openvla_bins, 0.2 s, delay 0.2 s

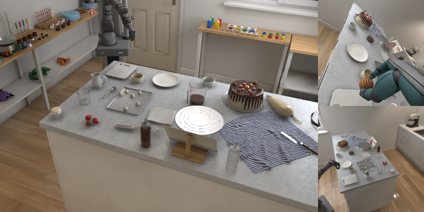R -204 -511 2348, -1 82 57, 55 48 -69, 14, tips 13 21 104, 12 56 105, 5 37 54. Base. Camera 1162, 1 -82 -57

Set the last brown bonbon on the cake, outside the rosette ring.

128 128 128 128 128 128 0 128 128 128 128 128 128 128 128 128 134 158 125
